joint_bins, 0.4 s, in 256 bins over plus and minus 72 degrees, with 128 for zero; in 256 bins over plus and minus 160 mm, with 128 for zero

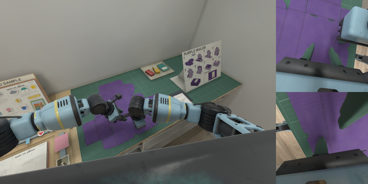R joints 62 19 -80 94 54 -88 -37, 391 -51 15, 0 1 -100, 95 31 0, 0. L joints 72 30 -90 95 67 -49 -5, 450 25 54, 15 -48 -86, -95 -31 0, 50. Torso joints 507. Base. Camera 105 -13 630, 66 -10 -74, -16 -99 0

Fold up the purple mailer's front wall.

125 135 127 142 126 126 134 1 128 128 128 128 128 128 128 115 128 128 128 128
